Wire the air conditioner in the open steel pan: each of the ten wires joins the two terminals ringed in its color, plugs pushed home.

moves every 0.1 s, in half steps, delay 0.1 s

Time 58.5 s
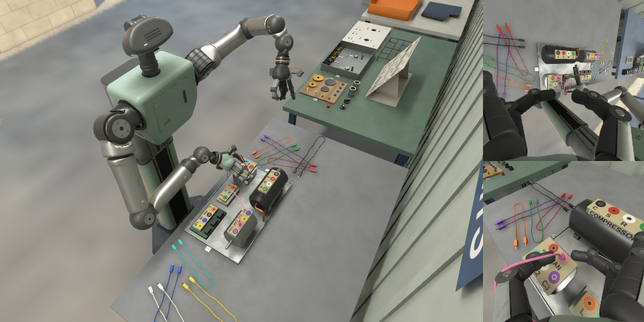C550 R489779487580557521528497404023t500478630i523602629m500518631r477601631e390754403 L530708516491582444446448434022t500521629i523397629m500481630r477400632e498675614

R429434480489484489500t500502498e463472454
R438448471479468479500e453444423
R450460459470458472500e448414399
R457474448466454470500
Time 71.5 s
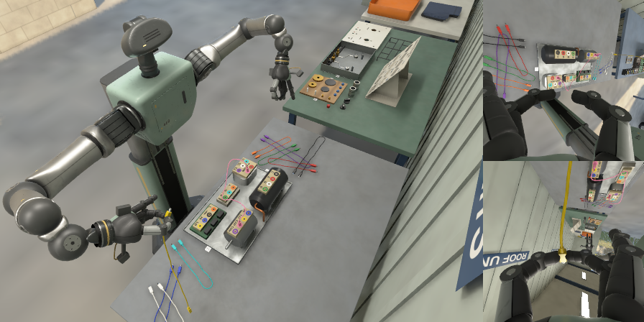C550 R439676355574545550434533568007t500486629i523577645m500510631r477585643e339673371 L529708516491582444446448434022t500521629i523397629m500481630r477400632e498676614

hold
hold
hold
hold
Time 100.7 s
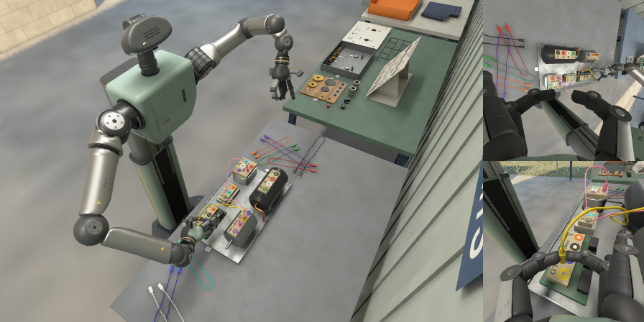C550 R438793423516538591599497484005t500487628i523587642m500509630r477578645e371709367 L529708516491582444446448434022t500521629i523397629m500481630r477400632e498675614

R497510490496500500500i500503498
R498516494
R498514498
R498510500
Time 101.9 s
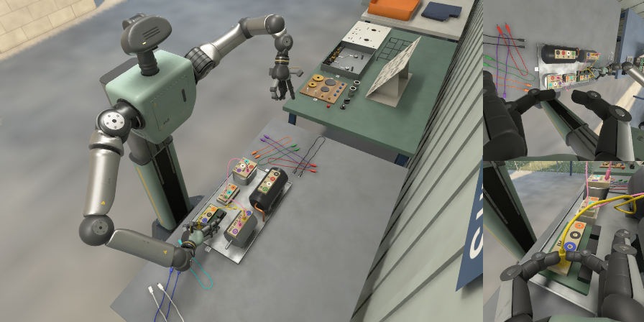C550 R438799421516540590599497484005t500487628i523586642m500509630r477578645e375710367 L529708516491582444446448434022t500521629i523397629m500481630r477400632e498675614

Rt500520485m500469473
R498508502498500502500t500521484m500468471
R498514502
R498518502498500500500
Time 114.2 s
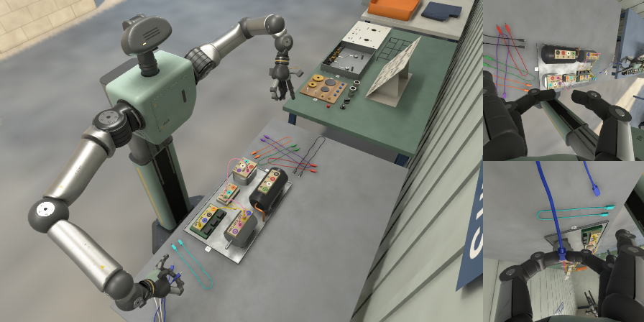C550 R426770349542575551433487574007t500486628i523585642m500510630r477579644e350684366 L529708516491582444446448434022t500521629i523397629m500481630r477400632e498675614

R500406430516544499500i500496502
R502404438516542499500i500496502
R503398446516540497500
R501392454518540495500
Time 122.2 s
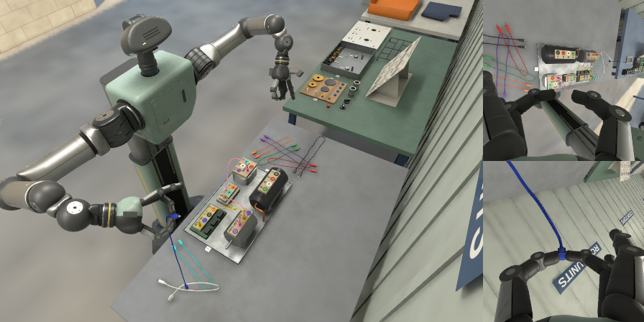C550 R443677356590539519503451587007t500485628i523578645m500510631r477577645e320681383 L529708516491582444446448434022t500521629i523397629m500481630r477400632e498675614

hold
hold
R499498486
R502498468
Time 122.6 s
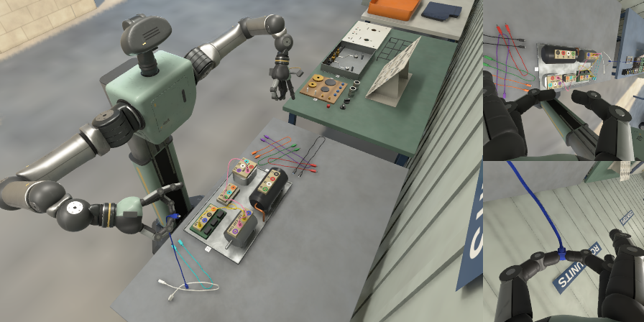C550 R443677356590539519503451587007t500485628i523578645m500510631r477577645e320681383 L529708516491582444446448434022t500521629i523397629m500481630r477400632e498675614

R503500448
R504500432
R504500424
R504500422
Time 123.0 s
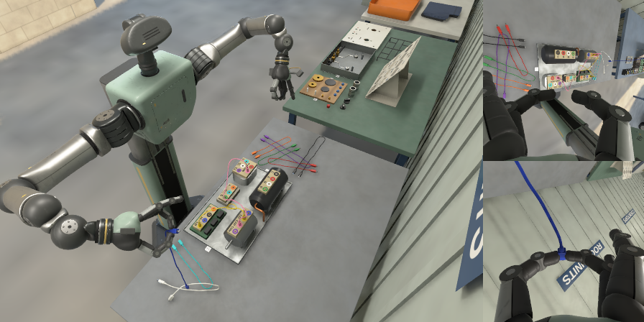C550 R445677341590539519502451587007t500485628i523578645m500510631r477577645e328678377 L529708516491582444446448434022t500521629i523397629m500481630r477400632e498675614

R504498422
R504498422
R506498422t500508496m500489494
R506498424t500507496m500490494e572472468
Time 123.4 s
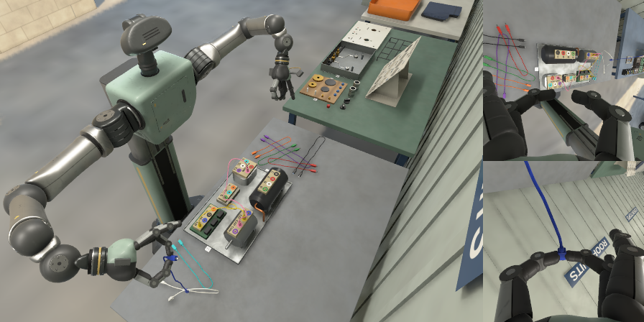C550 R446677324590539520502451587007t500485628i523578645m500510631r477577645e341675370 L529708516491582444446448434022t500521629i523397629m500481630r477400632e498675614

R506498428t500508495m500488493e578464471
R502496436t500510494m500486491e579452479
R503500450t500511494m500484490e569450488
R500496462t500512492m500482488
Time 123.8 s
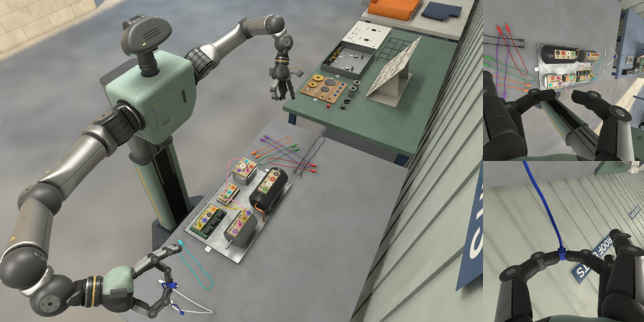C550 R447677311590538520502451587006t500486628i523578645m500510630r477577645e354668366 L529708515491582444446448434022t500521629i523397629m500481630r477400632e498675614

R497496480t500511493m500483489
Rt500508495i500498501m500488493r500499500
Rt500506496m500491495
R496498502500502500500i500499500
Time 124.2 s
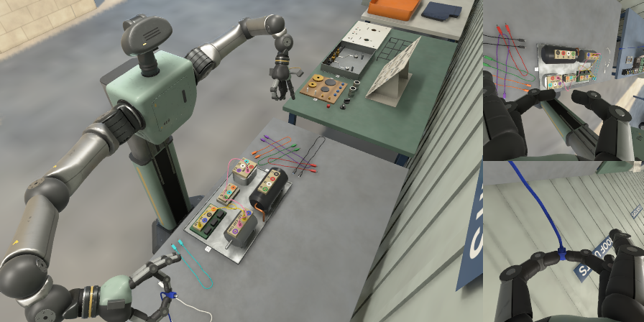C550 R448677307590539520502451587006t500486628i523577645m500510630r477576646e362662365 L529708516491582444446448434022t500521629i523397629m500481630r477400632e498675614

R498498502r500501500
Ri500501500
hold
hold
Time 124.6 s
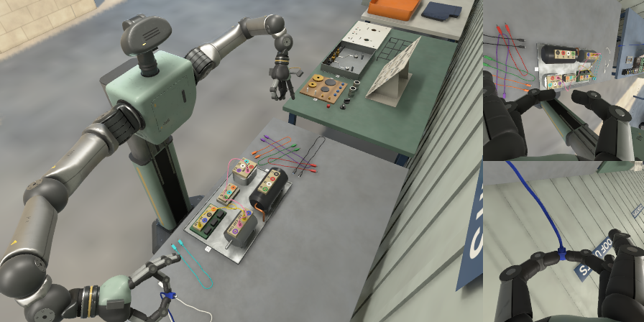C550 R447677306590539519503451587007t500486628i523577645m500510631r477577645e361662365 L529708516491582444446448434022t500521629i523397629m500481630r477400632e498675614

hold
R498498504
hold
hold
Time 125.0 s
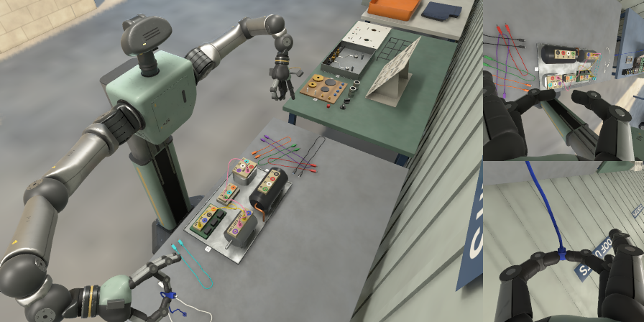C550 R447677307590539519503451587007t500486628i523577646m500510631r477577646e361663365 L529708516491582444446448434022t500521629i523397629m500481630r477400632e498675614

R500498504
hold
hold
hold
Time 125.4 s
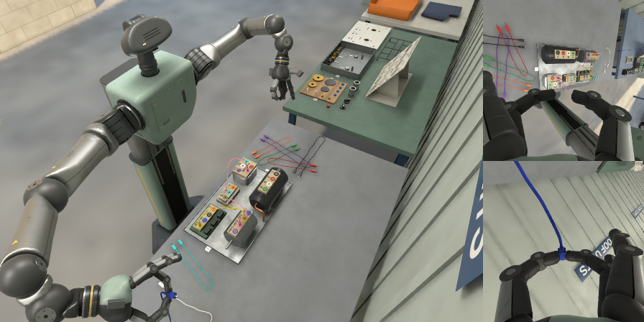C550 R448677307590539519503451587007t500486628i523577646m500510631r477577646e361663365 L529708516491582444446448434022t500521629i523397629m500481630r477400632e498675614

hold
hold
hold
hold
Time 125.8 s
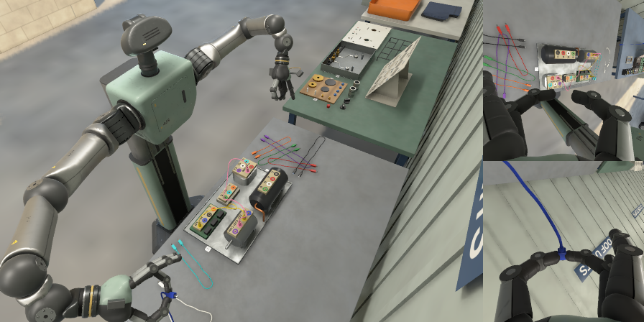C550 R448677307590539519503451587007t500486628i523577646m500510631r477577646e361663365 L529708516491582444446448434022t500521629i523397629m500481630r477400632e498675614

hold
hold
hold
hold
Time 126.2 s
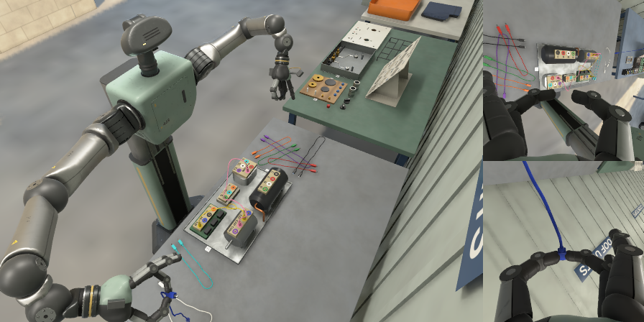C550 R448677307590539519503451587007t500486628i523577646m500510631r477577646e361663365 L529708516491582444446448434022t500521629i523397629m500481630r477400632e498675614

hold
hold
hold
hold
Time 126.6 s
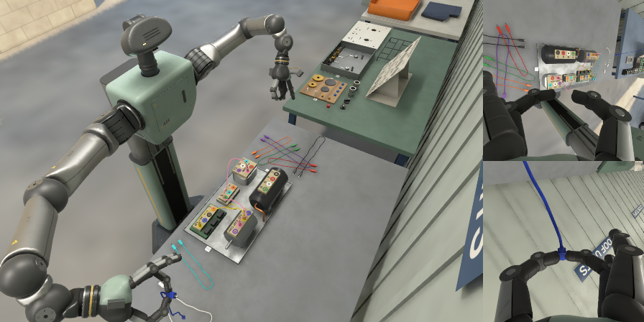C550 R448677307590539519503451587007t500486628i523577646m500510631r477577646e361663365 L529708516491582444446448434022t500521629i523397629m500481630r477400632e498675614

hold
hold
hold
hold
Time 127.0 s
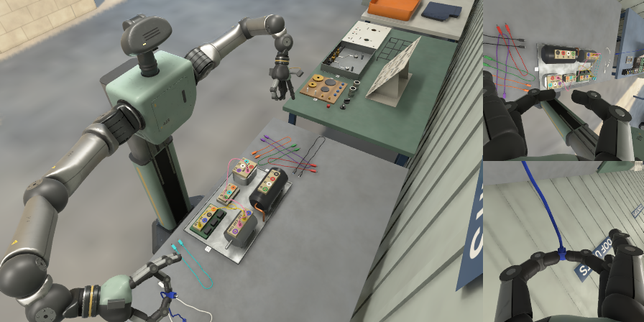C550 R448677307590539519503451587007t500486628i523577646m500510631r477577646e361663365 L529708516491582444446448434022t500521629i523397629m500481630r477400632e498675614

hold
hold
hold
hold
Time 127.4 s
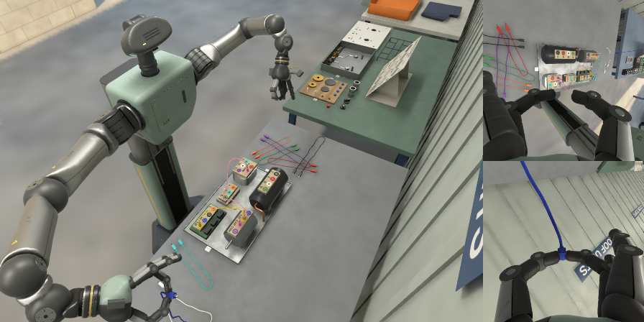C550 R448677307590539519503451587007t500486628i523577646m500510631r477577646e361663365 L529708516491582444446448434022t500521629i523397629m500481630r477400632e498675614

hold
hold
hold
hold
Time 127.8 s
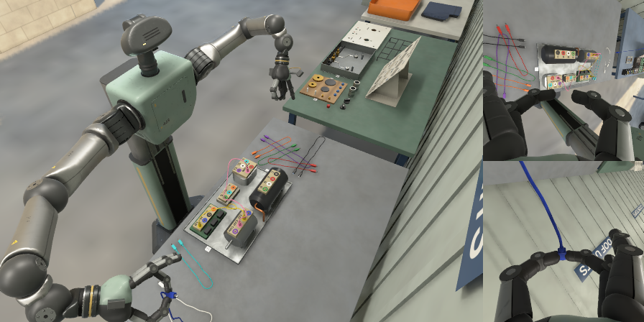C550 R448677307590539519503451587007t500486628i523577646m500510631r477577646e361663365 L529708516491582444446448434022t500521629i523397629m500481630r477400632e498675614

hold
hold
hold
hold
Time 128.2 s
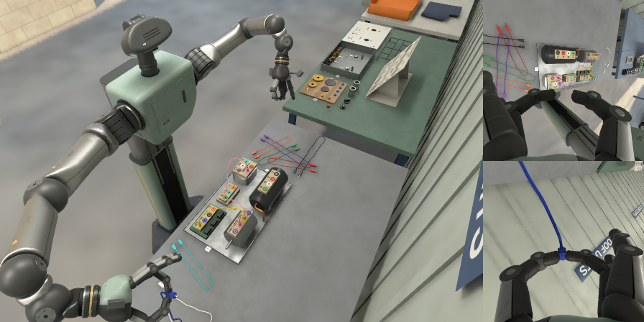C550 R448677307590539519503451587007t500486628i523577646m500510631r477577646e361663365 L529708516491582444446448434022t500521629i523397629m500481630r477400632e498675614

R500498506
R513496513498498504500
R527494524499494510500e516480501
R542494534497492514500e520472503
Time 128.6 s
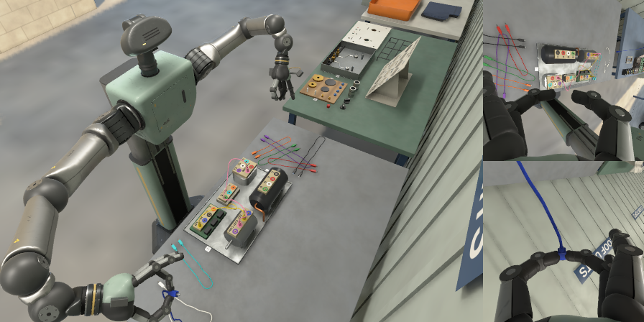C550 R451677309589542520503451587007t500486628i523577646m500510631r477577646e362661365 L529708515491582444446448434022t500521629i523397629m500481630r477400632e498675614

R550496537497492516500e522472503
R552502537495494518500e524474503
R554504541495496518500
R565506548495498520500
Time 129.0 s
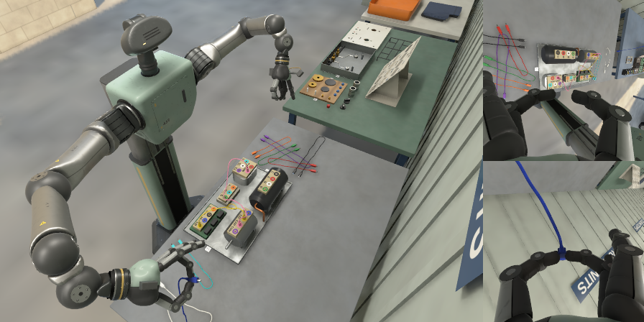C550 R460677315582552523504454589007t500486628i523577646m500510631r477577646e365657366 L529708516491582444446448434022t500521629i523397629m500481630r477400632e498675614

R582504559493498522500
R594502567493500520500
R602504572495504520500
R604508574499508518500
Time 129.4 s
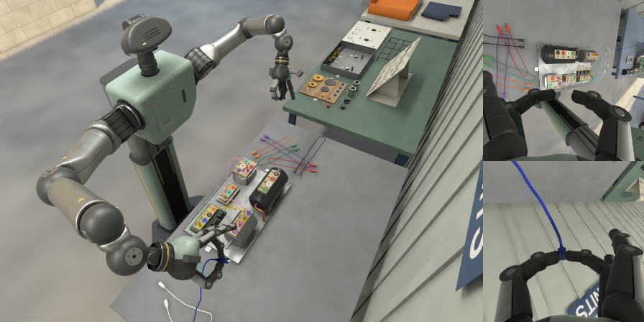C550 R478679328573566520511460591007t500486628i523577646m500510631r477577646e374653366 L529708516491582444446448434022t500521629i523397629m500481630r477400632e498675614

R602510574501514514500e562488506
R600512572505518514500e565486512
R596512569509522512500t500507496m500490494
R590512563513528509500t500508495m500488493
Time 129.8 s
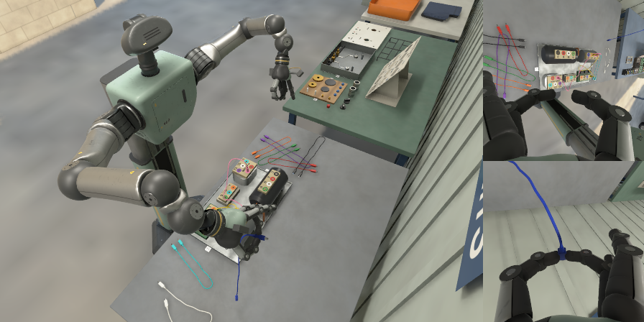C550 R503682345566574513528460587007t500486628i523577646m500510631r477577646e391649369 L529708516491582444446448434022t500521629i523397629m500481630r477400632e498675614

R588512563516532507500t500507496m500490494
R584512559520534505500t500508495m500488493
R579514556522536503500t500509494m500486491
R569518550524536503500t500511493m500484490
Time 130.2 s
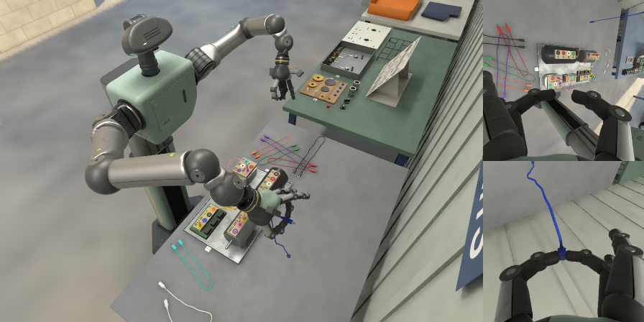C550 R523685358565576507551450571006t500486628i523577646m500510630r477577646e406650373 L529708516491582444446448434022t500521629i523397629m500481630r477400632e498675614

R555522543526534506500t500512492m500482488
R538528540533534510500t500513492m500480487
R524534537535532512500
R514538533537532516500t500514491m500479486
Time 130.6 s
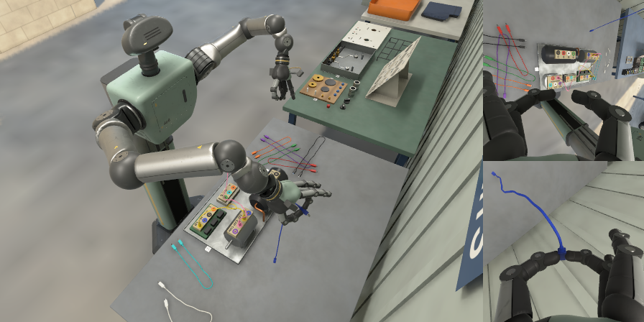C550 R532691366562578507567443547006t500486628i523577646m500510630r477577646e416652376 L529708516491582444446448434022t500521629i523397629m500481630r477400632e498675614

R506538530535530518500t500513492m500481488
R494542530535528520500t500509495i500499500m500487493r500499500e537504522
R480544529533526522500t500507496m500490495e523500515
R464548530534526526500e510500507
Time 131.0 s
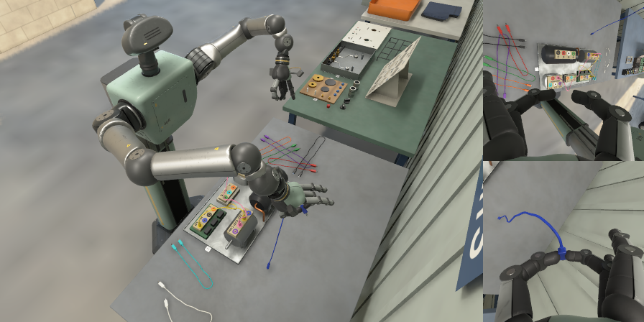C550 R532701373551584517584447511006t500486629i523576646m500510631r477576646e425654381 L530708516491582444446448434022t500521629i523397629m500481630r477400632e498675614

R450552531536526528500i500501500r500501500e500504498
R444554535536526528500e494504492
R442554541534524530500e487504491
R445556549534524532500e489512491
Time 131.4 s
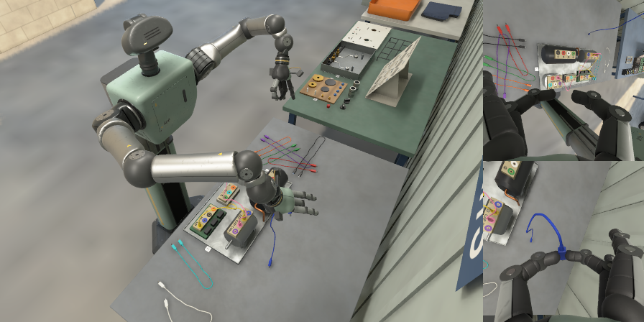C550 R521713381537588530593467483006t500486629i523577646m500510631r477577646e422655379 L529708516491582444446448434022t500521629i523397629m500481630r477400632e498675614

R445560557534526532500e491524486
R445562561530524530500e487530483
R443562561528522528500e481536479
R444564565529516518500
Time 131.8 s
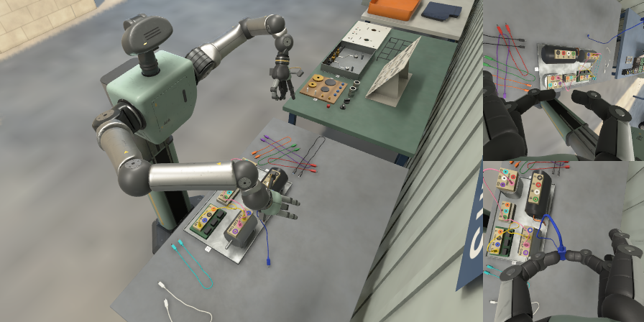C550 R510727394524587544592495461006t500486629i523577646m500510631r477577646e417661374 L529708516491582444446448434022t500521629i523397629m500481630r477400632e498675614

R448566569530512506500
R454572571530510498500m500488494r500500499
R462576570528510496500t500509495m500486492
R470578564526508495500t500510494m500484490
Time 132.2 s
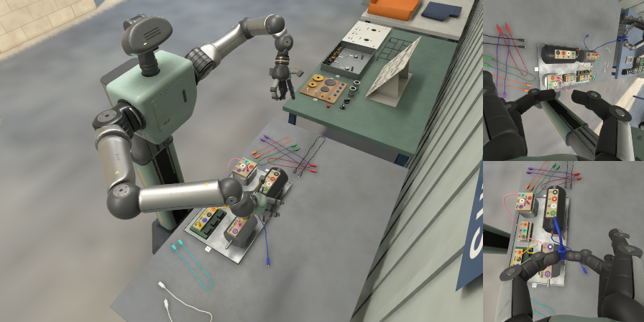C550 R501740408526578558589505454006t500486629i523577646m500510631r477577646e408674368 L529708516491582444446448434022t500521629i523397629m500481630r477400632e498675614

R477578553522506493500t500511493m500482488
R479576545517504489500t500512492m500481486
R480572541515502485500t500509495i500499500m500485491r500500501
R484558533513502481500t500510494m500484490
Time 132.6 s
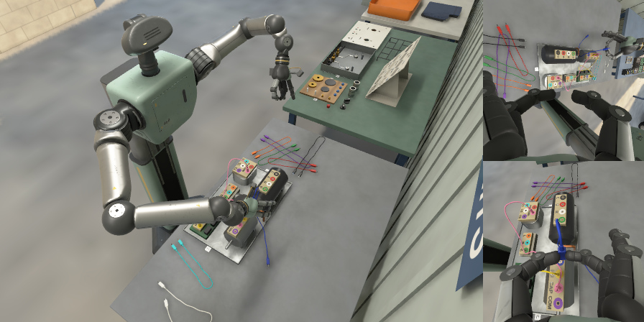C550 R497757420532566567587507452006t500486629i523577646m500510631r477577645e399691366 L529708516491582444446448434022t500521629i523397629m500481630r477400632e498675614

R484550529513502479500t500507496m500489494r500499501
R487546523513500479500r500499500
R491542513511500483500i500501500
R494536504
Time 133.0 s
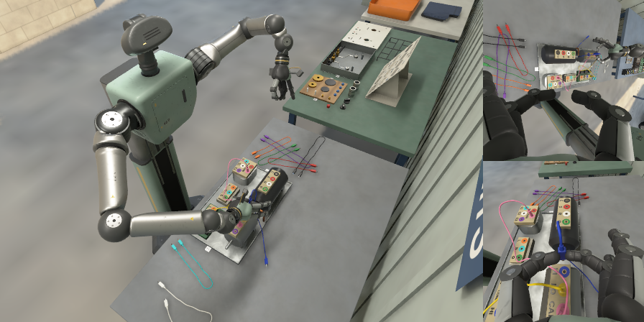C550 R494768426541554573588499452006t500486629i523576646m500510631r477576646e392703366 L529708516491582444446448434022t500521629i523397629m500481630r477400632e498675614

R498530500502500496500
R500514502
hold
R496498500
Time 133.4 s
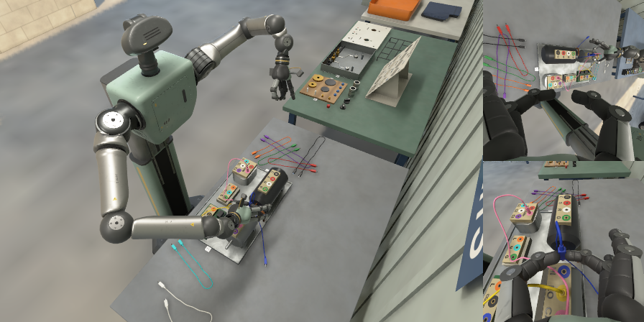C550 R495773426542552574588497452006t500486629i523577646m500510631r477577645e391707367 L529708516491582444446448434022t500521629i523397629m500481630r477400632e498675614

hold
hold
hold
R498498498
R498498496
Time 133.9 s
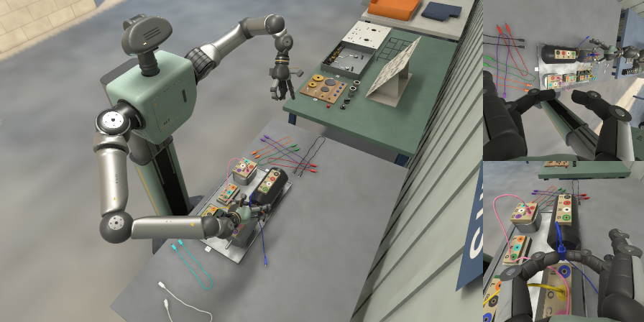C550 R494773426542552574588497452006t500486629i523577646m500510631r477577645e391707367 L529708516491582444446448434022t500521629i523397629m500481630r477400632e498675614

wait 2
R496498500
hold
R494502494504500498500
R491508484512500493500
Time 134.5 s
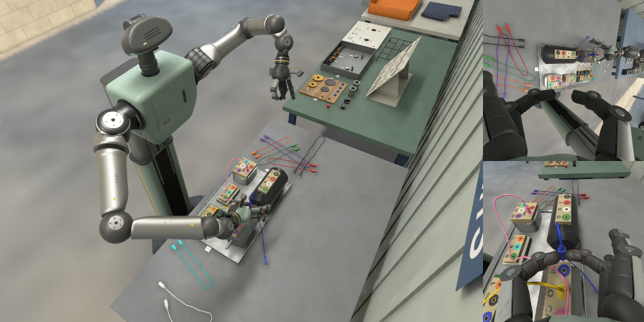C550 R494773426542552574588497452006t500486629i523577646m500510631r477577645e391708367 L529708516491582444446448434022t500521629i523397629m500481630r477400632e498675614

R489512481514500493500
R491510486510500493500
R494510494506500496500
R496514498
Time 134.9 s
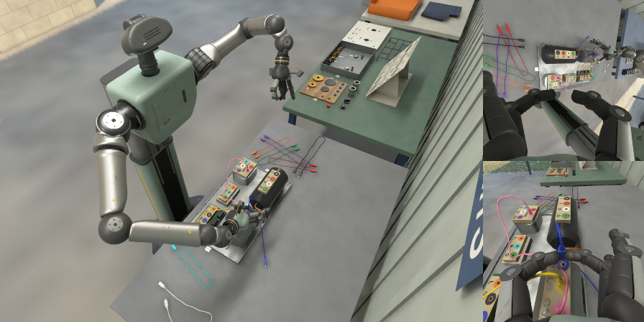C550 R493775423544544578588497452006t500486629i523577646m500510631r477577645e389710368 L529708516491582444446448434022t500521629i523397629m500481630r477400632e498675614

R498514500
R498512500
R498508500
R498506500
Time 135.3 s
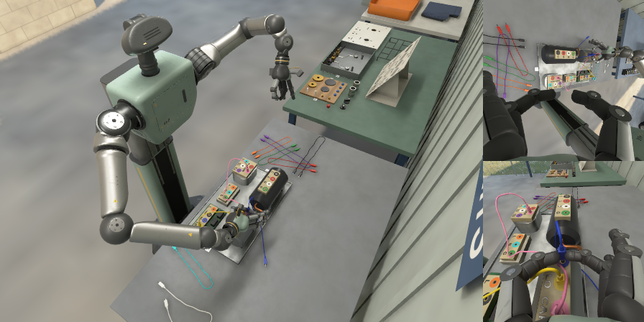C550 R493778423544543579588498452006t500486629i523577646m500510631r477577645e390712369 L529708516491582444446448434022t500521629i523397629m500481630r477400632e498675614

hold
R496502500i500500499m500487492r500501500
Rt500509496m500485491
Rt500510494m500483489
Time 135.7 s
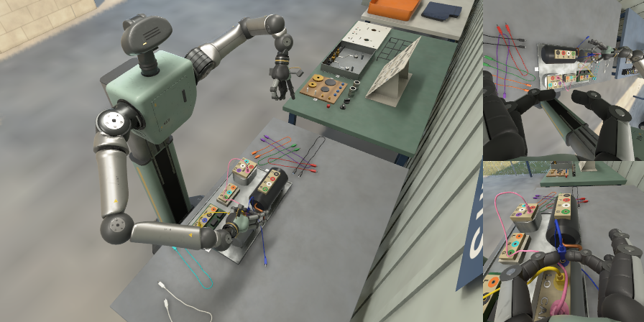C550 R493779423544543578588497452006t500486629i523577646m500510631r477577645e390712369 L529708516491582444446448434022t500521629i523397629m500481630r477400632e498675614

Rt500512494m500482488
R498500500t500517489i500503499m500474479r500502499e504496500
R498494500t500522484i500502500m500467470r500501499e502492498
Rt500522483i500501500m500467469e502494498
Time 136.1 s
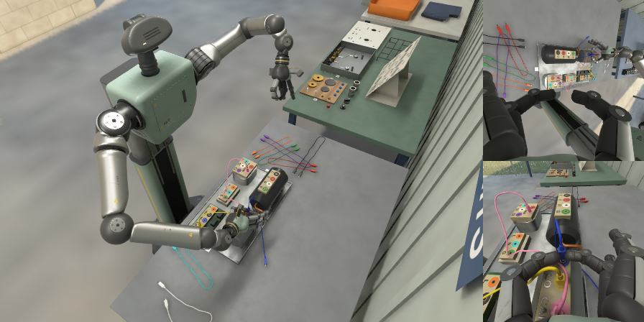C550 R493779423544543578588497452006t500486629i523578644m500510631r477578645e390711368 L529708516491582444446448434022t500521629i523397629m500481630r477400632e498675614

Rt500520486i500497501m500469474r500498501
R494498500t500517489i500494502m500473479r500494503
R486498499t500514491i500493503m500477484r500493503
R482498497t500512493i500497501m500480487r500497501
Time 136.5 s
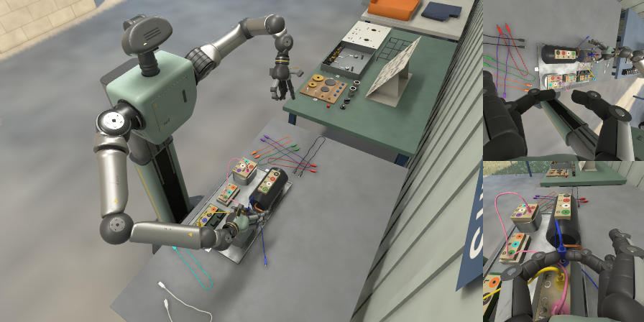C550 R492778422544543578588497452006t500487629i523575646m500510632r477576646e389711368 L529708516491582444446448434022t500521629i523397629m500481630r477400632e498675614

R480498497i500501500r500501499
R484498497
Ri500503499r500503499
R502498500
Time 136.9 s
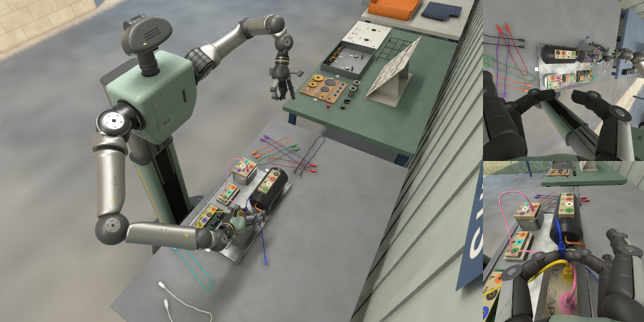C550 R489778422545543578587497452006t500486630i523575646m500509632r477574646e386710368 L529708516491582444446448434022t500521629i523397629m500481630r477400632e498675614

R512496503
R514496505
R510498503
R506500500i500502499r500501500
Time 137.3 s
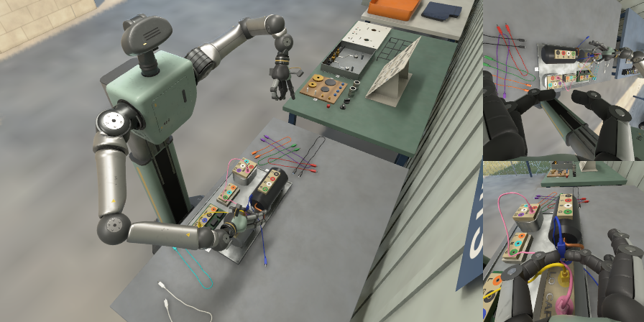C550 R491778422544543578588497452005t500486630i523576646m500509632r477577646e388711368 L529708516491582444446448434022t500521629i523397629m500481630r477400632e498675614

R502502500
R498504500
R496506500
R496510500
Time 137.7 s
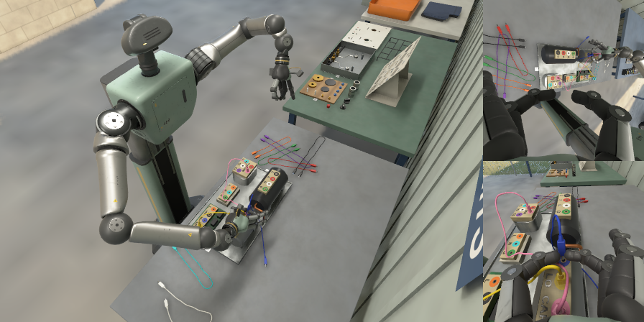C550 R492779422544543578588497452005t500486630i523577645m500509632r477578646e389711368 L529708516491582444446448434022t500521629i523397629m500481630r477400632e498675614

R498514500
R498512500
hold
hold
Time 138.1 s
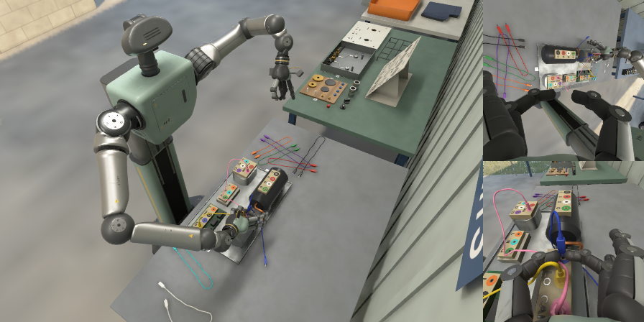C550 R492781422544543578588498452005t500486630i523578645m500509632r477578646e390712369 L529708516491582444446448434022t500521629i523397629m500481630r477400632e498675614

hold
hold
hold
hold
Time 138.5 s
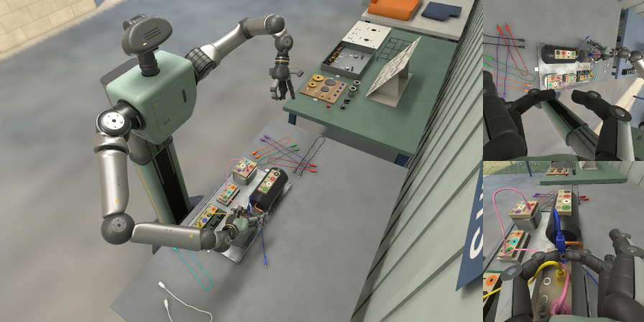C550 R492781422544543578588498452005t500486630i523578645m500509632r477578646e390712369 L529708516491582444446448434022t500521629i523397629m500481630r477400632e498675614

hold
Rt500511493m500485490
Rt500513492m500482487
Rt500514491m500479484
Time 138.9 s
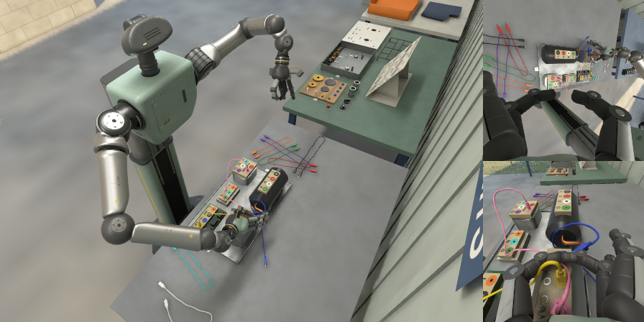C550 R492781422544543578588498452000t500490627i523578645m500503628r477578646e390712369 L529708516491582444446448434022t500521629i523397629m500481630r477400632e498675614

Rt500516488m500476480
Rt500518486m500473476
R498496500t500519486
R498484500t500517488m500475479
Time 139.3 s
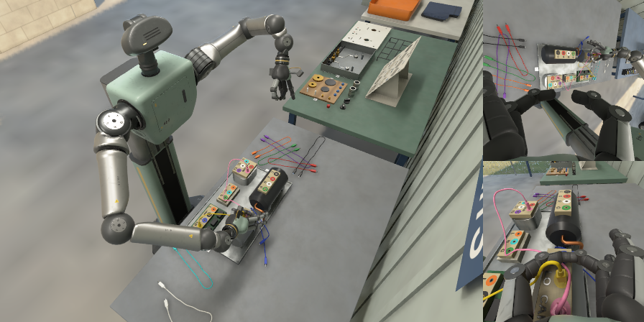C550 R492781422544543578588498452000t500492627i523578645m500503629r477578646e390712369 L529708516491582444446448434022t500521629i523397629m500481630r477400632e498675614

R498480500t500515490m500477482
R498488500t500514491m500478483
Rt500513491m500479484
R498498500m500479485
